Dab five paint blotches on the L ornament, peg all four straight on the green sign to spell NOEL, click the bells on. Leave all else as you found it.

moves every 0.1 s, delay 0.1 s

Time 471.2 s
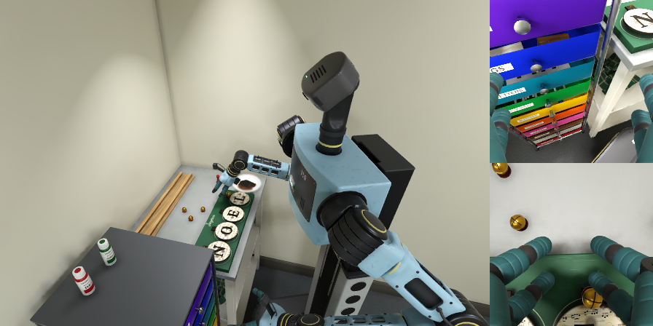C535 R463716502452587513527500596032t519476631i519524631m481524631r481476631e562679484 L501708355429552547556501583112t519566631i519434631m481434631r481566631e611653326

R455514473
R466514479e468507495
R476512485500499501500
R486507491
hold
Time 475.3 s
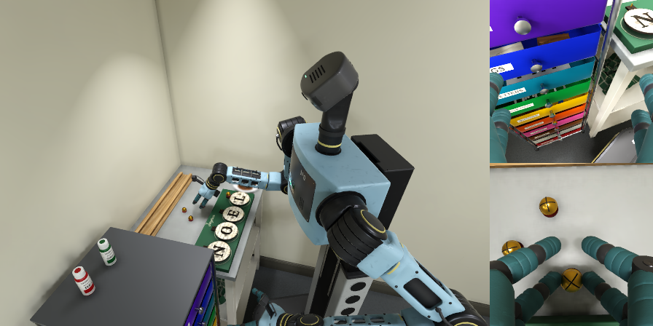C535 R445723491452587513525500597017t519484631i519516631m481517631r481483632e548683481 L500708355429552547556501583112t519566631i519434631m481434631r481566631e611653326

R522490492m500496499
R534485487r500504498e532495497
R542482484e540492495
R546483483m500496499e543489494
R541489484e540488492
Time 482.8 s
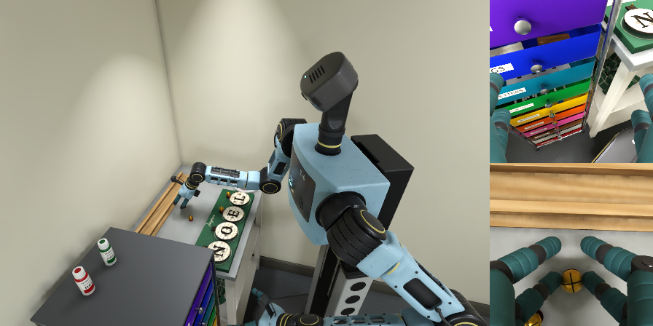C535 R423723490452587510520500598015t519484631i519516631m481517632r481483631e526682481 L500708355429552547556501583112t519566631i519434631m481434631r481566631e611653326

hold
R507498494m500496498r500504498
R516496487
R528493476500499500500m500495498e526505495
R537491467
R544490461500498500500
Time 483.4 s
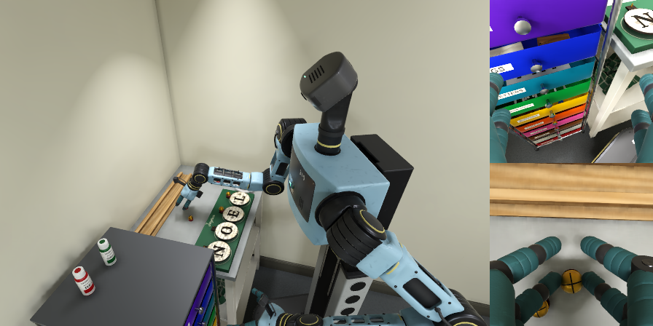C535 R429721485451587510519500598015t519484631i519516631m481517631r481483631e533683479 L500708355429552547556501583112t519566631i519434631m481434631r481566631e611653326

R548489458
R549489457500498499500m500495499r500505499
R549489457e542498487
R547491459500498499500
R544494462m500494499
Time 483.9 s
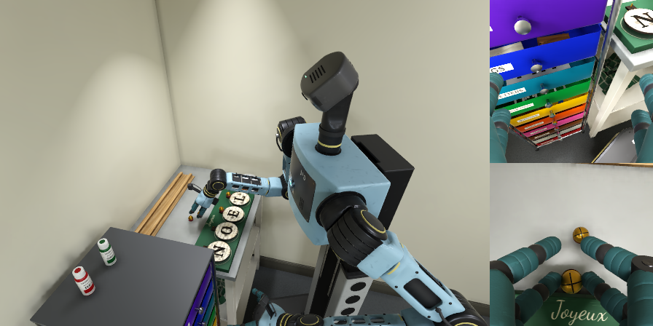C535 R449716467451587509517500599015t519484631i519516631m481517631r481483631e552683473 L500708355429552548556501583112t519566631i519434631m481434631r481566631e611653326

R535499469
R525503478
R513504488m500494498
hold
Rr500506499
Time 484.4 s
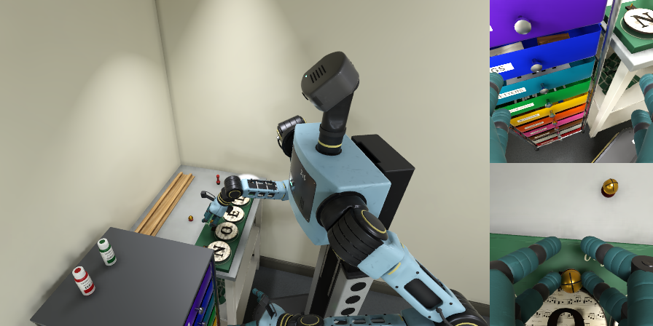C535 R461716456451587508516499599016t519484631i519516631m481517632r481483631e561681470 L501708355429552548556501583112t519566631i519434631m481434631r481566631e611653326

hold
hold
R501500500
hold
R500502500
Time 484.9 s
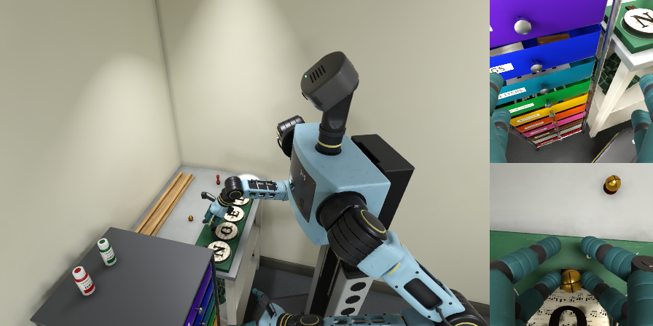C535 R462716456451587508516500599016t519484631i519516631m481516631r481483632e561681470 L501708355429552548556501583112t519566631i519434631m481434631r481566631e611653326

R500504500r500507497
R500507500m500494497
R500508500
R500509500
R500509501t500494500i500507500m500500498r500500498
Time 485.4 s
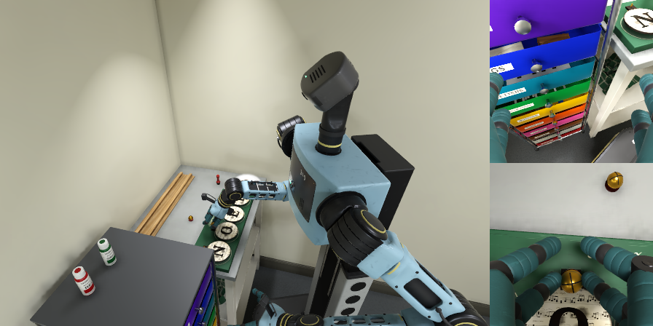C535 R462719456452587508516500599016t519484631i519516631m481517631r481484631e562681470 L501708355429552548556501583112t519566631i519434631m481434631r481566631e611653326

Rt500492500i500508500m500503498r500497498
Rm500504499r500496499
Ri500504500m500505499r500496499
Rm500505501r500495501
hold
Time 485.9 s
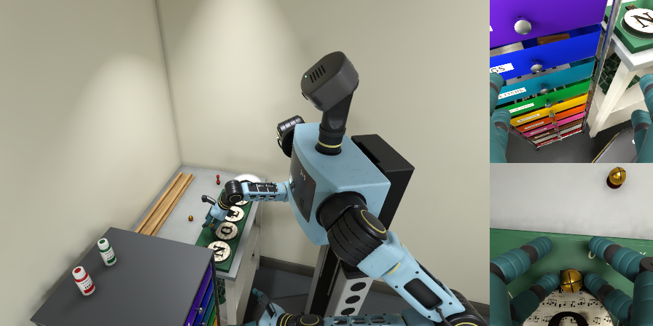C535 R462721456451587508516500599031t519476631i519523631m481521629r481480630e562681470 L501708355429552548556501583112t519566631i519434631m481434631r481566631e611653326

hold
Rm500501501
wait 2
R499491501
R494484504
R481485514e480506506
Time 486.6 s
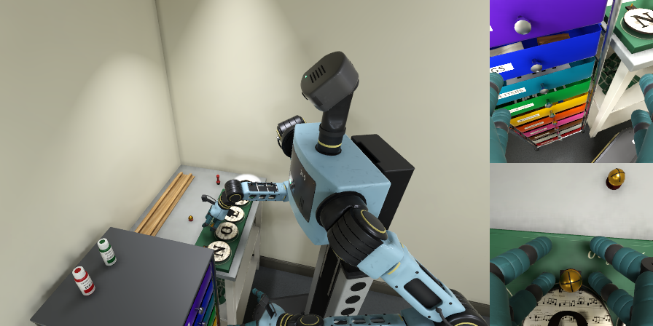C535 R461718456451587508516500599031t519476631i519524631m481524631r481477631e561681470 L501708355429552548556501583112t519566631i519434631m481434631r481566631e611653326

R466493524e467508510
R454501533499501501500e458508512
R449505536e455505511
R451508534e457502511
R457509531500501501500e462500510
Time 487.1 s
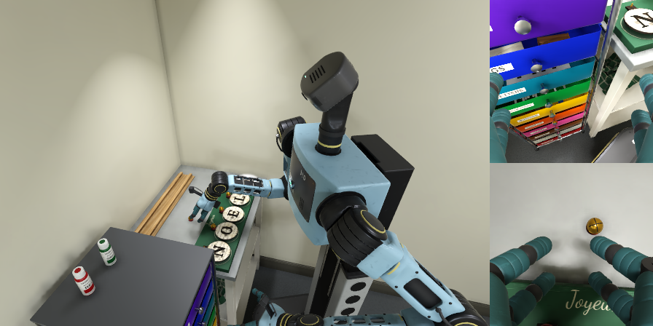C535 R443718468451587508517501599032t519476631i519524631m481524631r481477631e544684474 L500708355429552547556501583112t519566631i519434631m481434631r481566631e611653326

R467510524
R477509518
R487506510
hold
hold
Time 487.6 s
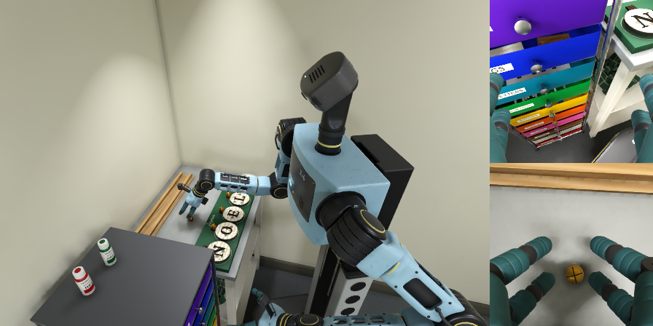C535 R433721475451587508517501598032t519476631i519524631m481524631r481477631e536684476 L500708355429552547556501583112t519566631i519434631m481434631r481566631e611653326

hold
R501506501
R501512502
R500516502
R500516502
R500515501
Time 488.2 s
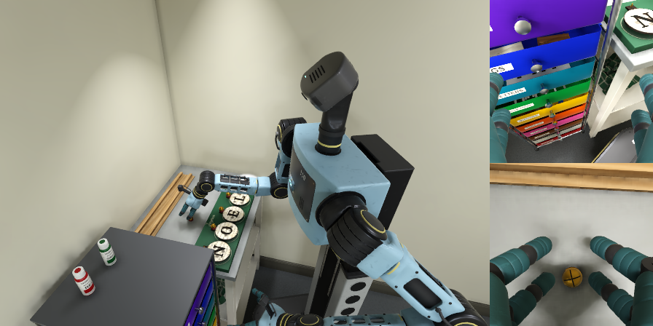C535 R433725476451587508517501598032t519476631i519524631m481524631r481477631e536684476 L500708355429552547556501583112t519566631i519434631m481434631r481566631e611653326

R501513501
R501508500
R501504500
hold
Rt500505500i500495500m500496500r500504500
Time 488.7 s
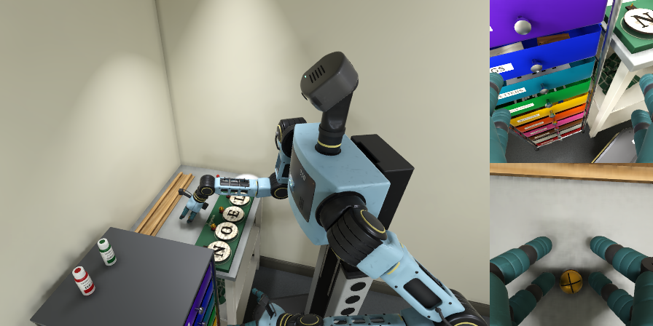C535 R433730476451587508517501598032t519476631i519524631m481524631r481477631e536684476 L500708355429552547556501583112t519566631i519434631m481434631r481566631e611653326

hold
Rt500505500m500496500
Rt500504500i500495500m500496500r500504500
Rt500503500m500496500r500504500
Rt500503499i500495499m500495499r500505499
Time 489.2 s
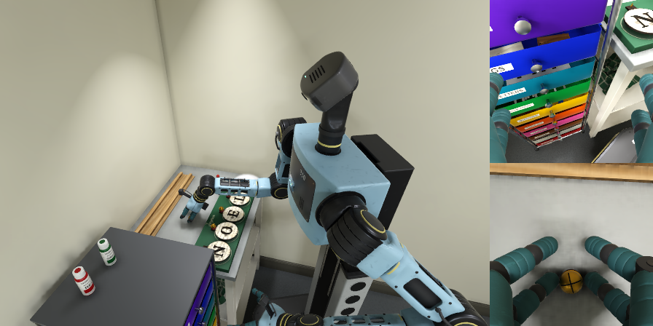C535 R433730476451587508517501598020t519482631i519518631m481519631r481481631e536684476 L500708355429552547556501583112t519566631i519434631m481434631r481566631e611653326

Rt500511496i500483493m500483494r500517494
Rt500518492i500473486m500473487r500526487
R501498500t500515493i500478488r500525488
R501492500t500492504i500511505m500500501r500500501
R500485500t500491504r500499501
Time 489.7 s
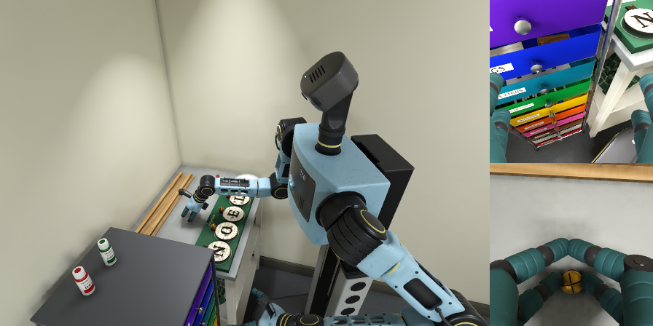C535 R433729476451587508517501598000t519493627i519503626m481516630r481484630e536684476 L500708355429552547556501583112t519566631i519434631m481434631r481566631e611653326

R500481501i500513505
R500482501i500507502
R501488500r500502500
hold
R500498500
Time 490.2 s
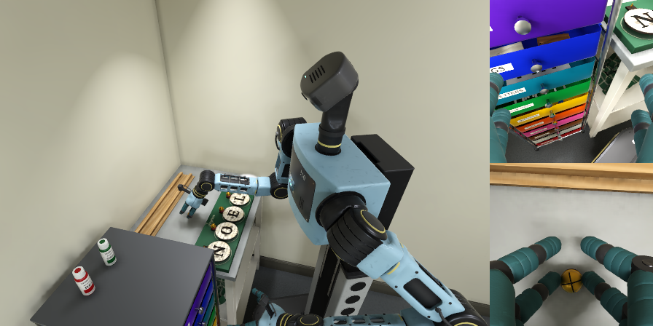C535 R433723476451587508517501598016t519484631i519516631m481518632r481482631e536684476 L500708355429552547556501583112t519566631i519434631m481434631r481566631e611653326

R500499500m500498499
Rr500503500
Rm500497499
Rr500503499
hold
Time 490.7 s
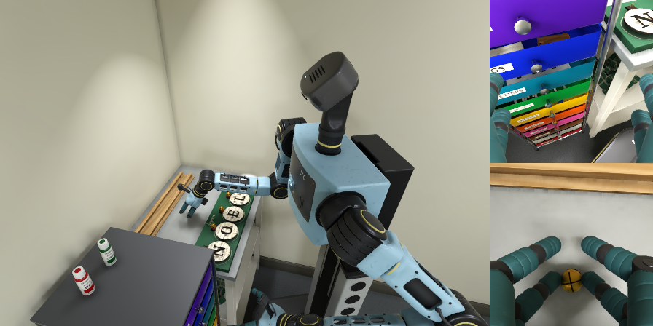C535 R433723476451587508517501598016t519484631i519516631m481517631r481483632e536684476 L500708355429552547556501583112t519566631i519434631m481434631r481566631e611653326

Rm500497499
R503499496r500503499
R507497488500498500500m500496499e505500500
R513495474500495500500e510501497
R519492461500492500500r500504498e514501494
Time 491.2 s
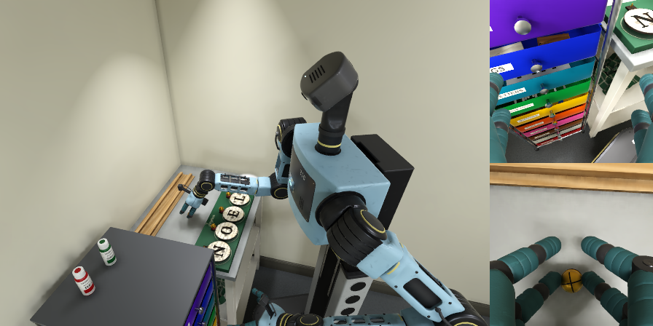C535 R434722474451587508516500599016t519484631i519516631m481517631r481483632e537684475 L500708355429552547556501583112t519566631i519434631m481434631r481566631e611653326

R523490450500490500500m500496499e517502489
R526489444500490500500e518501487
R528489441500489500500
R528488441499489500500
R528490442499489499500m500495499r500504499
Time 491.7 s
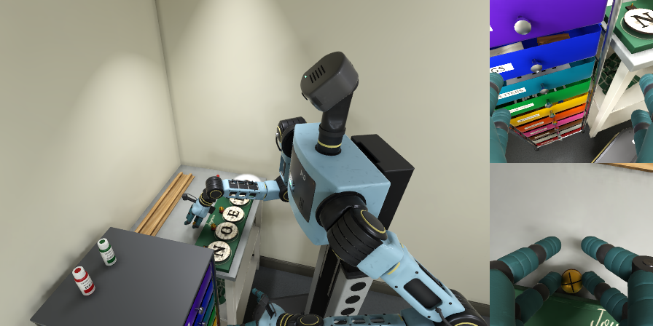C535 R443718454450586502504500600016t519484631i519516631m481517631r481483631e544684471 L500708355429552548556501583112t519566631i519434631m481434631r481566631e611653326

R526491444499489499500
R522495452500491500500e509499489
R517500464m500495498r500505499e507499492
R511504478
R506504489
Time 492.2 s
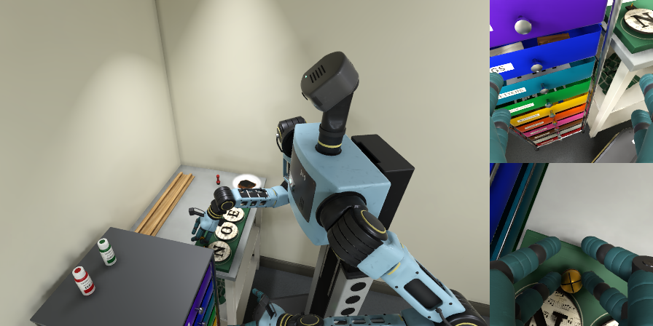C535 R454716431450586495489500599016t519484631i519516631m481516631r481483631e549684465 L500708355429552548556501583112t519566631i519434631m481434631r481566631e611653326

hold
hold
Rr500506498
hold
hold
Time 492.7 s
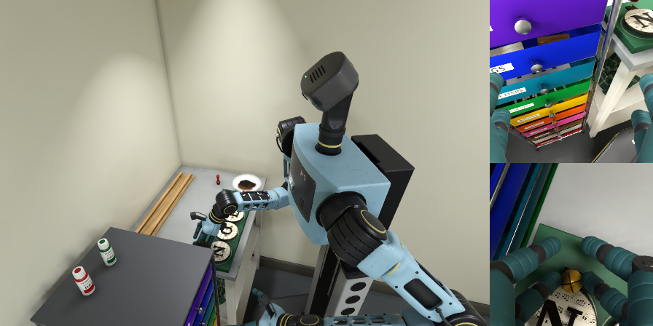C535 R455716429450586494489500599016t519484631i519516631m481517631r481483631e550684465 L500708355429552548556501583112t519566631i519434631m481434631r481566631e611653326

hold
Rm500495498
R500500501r500506498
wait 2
R500502501m500494499
R500504501
R500506501r500506498
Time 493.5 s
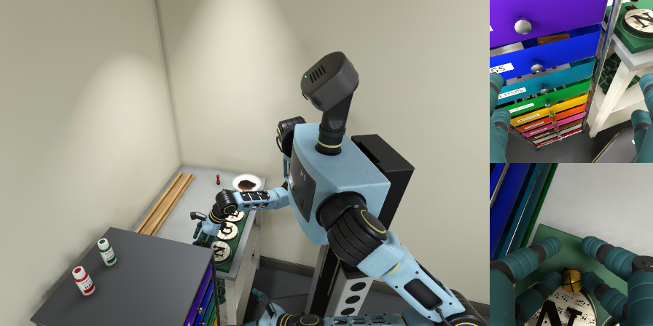C535 R455716429450586494489500599016t519484631i519516631m481517631r481483631e550684465 L500708355429552548556501583112t519566631i519434631m481434631r481566631e611653326

R500507501
R500509501m500494498r500507498
R500509501t500494500i500506500m500500498r500500498
R501508500t500492500i500508500m500503498r500497498
R500503500m500505498r500495499
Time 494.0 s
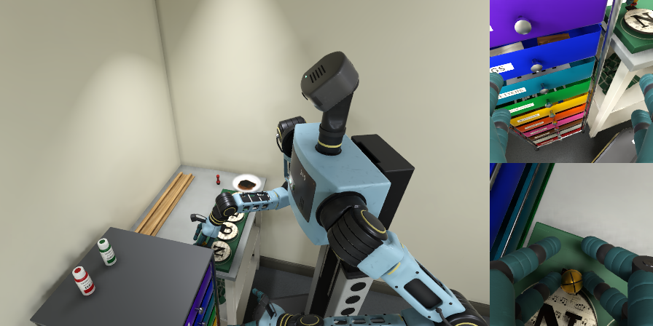C535 R455720429450587495489500599021t519481631i519518631m481517631r481483631e550684465 L501708355429552548556501583112t519566631i519434631m481434631r481566631e611653326

Rm500505499r500495500
Rm500505501r500495501
hold
hold
hold
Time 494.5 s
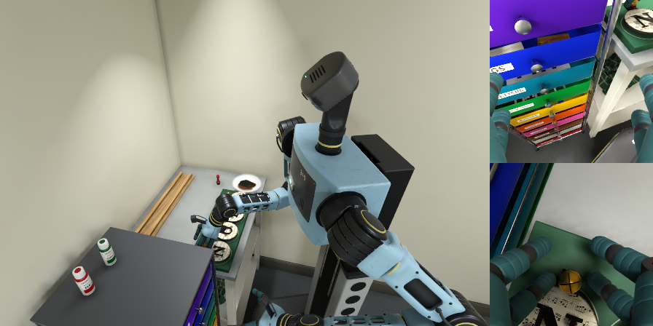C535 R455721429450586494489500599032t519476631i519524631m481524631r481477631e550684465 L500708355429552548556501583112t519566631i519434631m481434631r481566631e611653326

R500493501
R500487501
R500483500
R500484500t500505500i500495500m500496500r500504500
R500489500500498499500
R500494500500497498500t500505500m500496500
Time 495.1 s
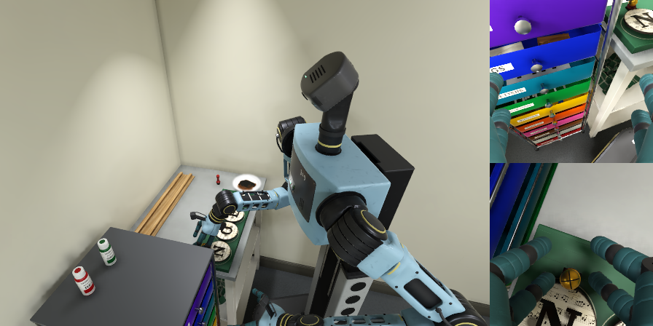C535 R455715429450586494489500599028t519478631i519522631m481522631r481478631e549684464 L500708355429552548556501583112t519566631i519434631m481434631r481566631e611653326

R500499500500496497500t500505500i500496500m500496500r500504500
Rt500505500i500496500m500496500r500504500
R500501500500498498500t500505500i500496500m500496500
Rt500505500i500496500m500496500r500504500
Rt500505500i500496500m500496500r500504500
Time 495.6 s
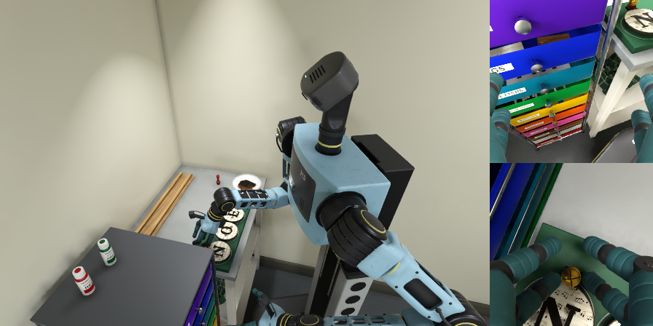C535 R455715429453588492485501599016t519485631i519517631m481517631r481483631e548684464 L500708355429552548556501583112t519566631i519434631m481434631r481566631e611653326

R501500501t500505500i500496500m500496500
Rt500505500i500496500m500496500r500504500
Rt500505500i500496500m500496500r500504500
Rt500505500i500496500m500496500
Ri500498500m500501500r500504500
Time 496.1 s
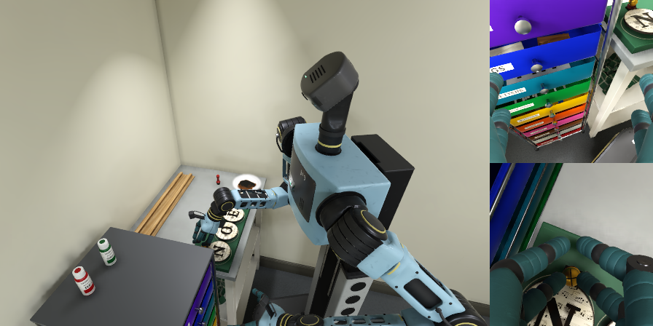C535 R455715429454588492485501599003t519492631i519511631m481512631r481488631e548684464 L500708355429552548556501583112t519566631i519434631m481434631r481566631e611653326

R500504501i500501500r500504500
R500509501i500502500m500502500
R500514501r500504500
R500514501r500504501
R501512501t500506497i500491497m500492497r500507497
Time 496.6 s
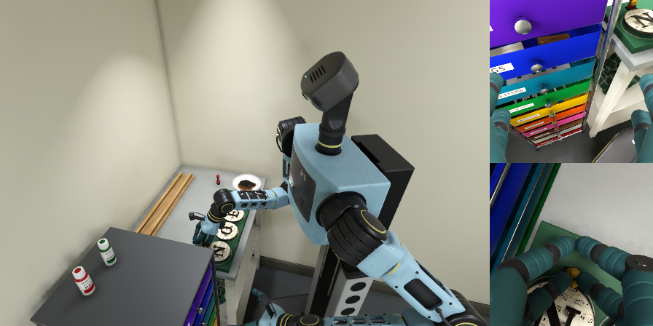C535 R455717428453588492485501599000t519496631i519511631m481512631r481492631e548684464 L500708355429552548556501583112t519566631i519434631m481434631r481566631e611653326

R501507502e500500505
R500501503
R500493503t500502500i500496499m500496499r500503499
R500489502t500502499
R501488503
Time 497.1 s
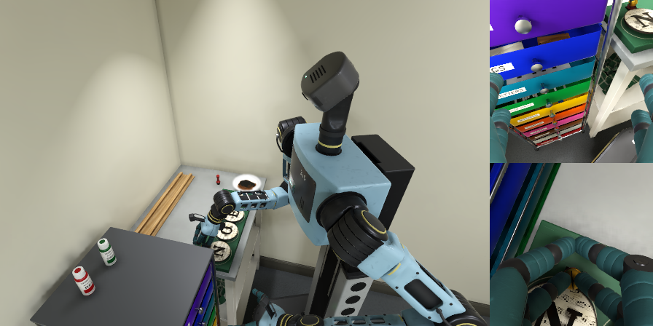C535 R455717428454588492485501599000t519497631i519510631m481509630r481492631e548684465 L500708355429552548556501583112t519566631i519434631m481434631r481566631e611653326

R503491509500501500500m500498500r500503499
R505496519500503500500t500502499i500496498
R508499533500506500500
R511500545500508499500
R513500552501509499500
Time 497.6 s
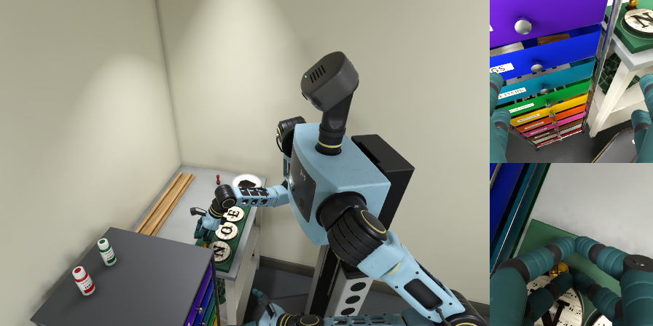C535 R457714436453588494489501599000t519497631i519510631m481508630r481494630e552684468 L500708355429552548556501583112t519566631i519434631m481434631r481566631e611653326

R513501552501509499500m500499499e520495520
R511501543501508499500
R508501531501506500500
R504505517
R502510508
